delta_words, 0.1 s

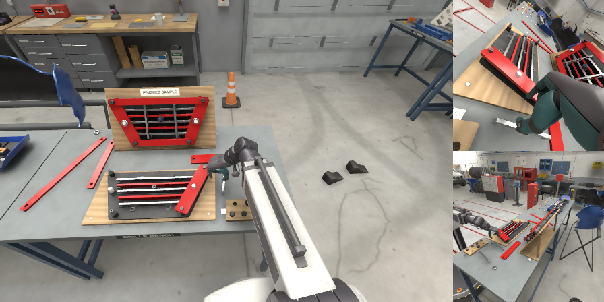R -41 720 517, 0 100 0, -96 0 27, 26, tips 15 15 122, 15 75 123, 6 36 87, -9 32 78, -19 32 70. Base. Head -3 47. Camera 803, 0 73 68, 100 0 0

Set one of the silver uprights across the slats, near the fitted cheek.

R right 60 down 7 away 13 ccw 2 tipright 1 close 8t501505500i500493500m500500500r500500500l501500500 B500500500
